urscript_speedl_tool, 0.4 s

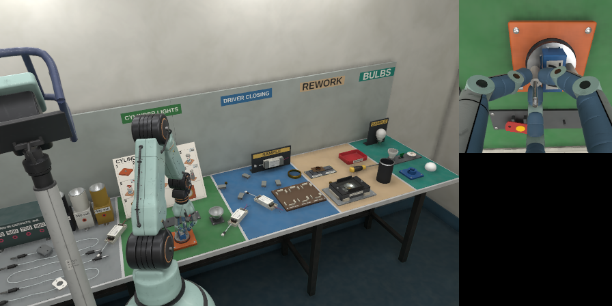R -248 1017 1136, -1 100 -2, -98 -1 18, 9, tips 0 -13 146, 11 6 147, -11 6 146. Base. Camera 1082, -3 49 87, 100 5 0

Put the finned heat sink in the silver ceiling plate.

speedl(in_tool([0.000, 0.000, 0.000, 0.00, 0.00, 0.00]), a=5)
rq_move(215)
set_thumb([0.000, -0.014, 0.001])
set_index([0.014, 0.008, 0.001])
set_middle([-0.009, 0.005, 0.001])
set_base([0.000, 0.000, 0.000])
